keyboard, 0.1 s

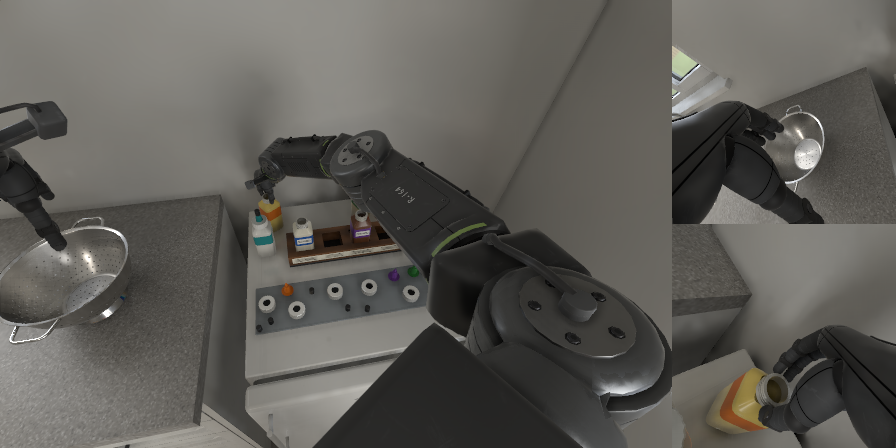R -193 566 635, 0 100 0, -58 0 82, 33, tips 13 16 105, 20 61 106, 6 61 106, -8 34 55, -18 33 50. L -327 244 238, 0 100 0, 67 0 -75, 81, tips 13 10 103, 18 -89 104, 3 -90 105, -11 -90 102, -24 -88 86. Base. Head -42 47. Camera 692, 0 73 68, 100 0 0

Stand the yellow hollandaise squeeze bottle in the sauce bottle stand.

R> x20 thumb 0 2 0 index 0 -3 0 middle 0 -2 0
